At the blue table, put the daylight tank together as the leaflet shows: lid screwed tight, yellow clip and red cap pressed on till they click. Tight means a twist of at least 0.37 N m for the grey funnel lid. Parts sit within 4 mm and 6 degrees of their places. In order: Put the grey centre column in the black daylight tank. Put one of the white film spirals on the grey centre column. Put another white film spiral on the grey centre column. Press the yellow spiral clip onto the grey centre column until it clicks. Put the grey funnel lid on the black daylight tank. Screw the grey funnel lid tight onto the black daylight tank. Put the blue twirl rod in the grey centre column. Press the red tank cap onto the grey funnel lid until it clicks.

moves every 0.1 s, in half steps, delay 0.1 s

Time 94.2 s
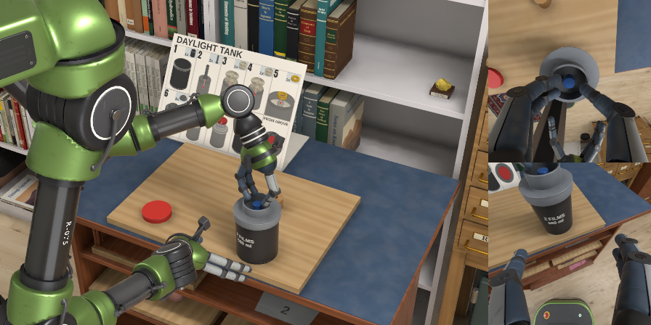C536 R488798566557561555569500428126t500425645i512574646m488574647e420735457 L509782599498600502572502430019t500519644i512484646m488483646e414732586

L498494499t500507501i500492501m500493501
L497468501t500521503i500479502m500480502
L492444502t500531504i500470503m500470503
L465446517500494500500t500530502i500470501m500470501
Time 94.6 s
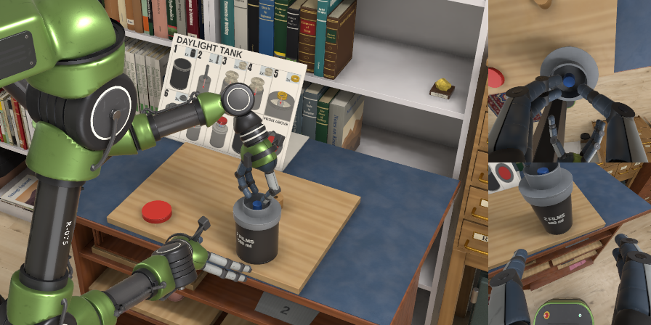C536 R488798566557561555569500428126t500425645i512574646m488574647e420735457 L509780599498600502572502430033t500526645i512476646m488476646e414732586

L434470532500486500500t500524500i500476500m500476500
L407508547500480500500t500515500
L396534554500476500500
L393554557500476500500
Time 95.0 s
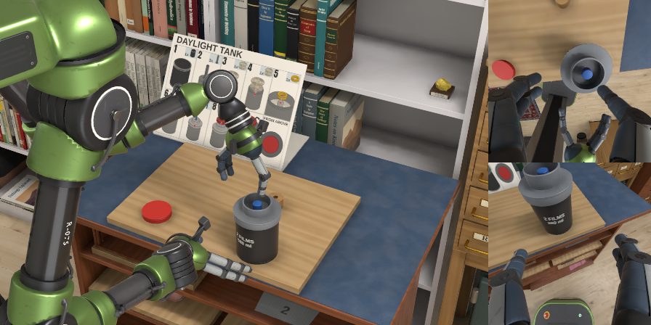C536 R488798566557561555570500428126t500425645i512574646m488574647e420735457 L498776605499600502577502436087t500553646i512449647m488449647e408735586

L393560557500476500500
L391562556500476500500i500499500m500499500
L391560556500476500500
L392560554500476500500
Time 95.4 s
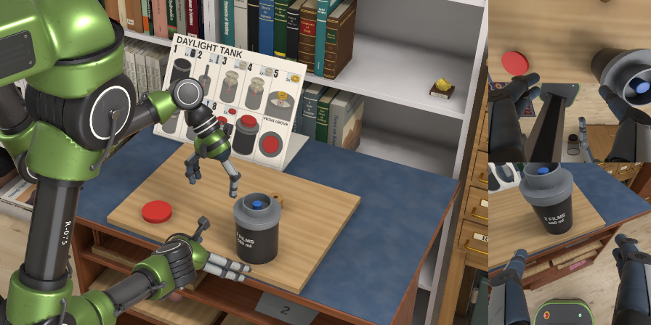C536 R488798566557561555569500428126t500425645i512574646m488574647e420735457 L478787616499600501586501449090t500554646i512447647m488448647e389742583

L394560555500476500500
L394562555500476500500
L394562555500476500500
L394564555501476498500
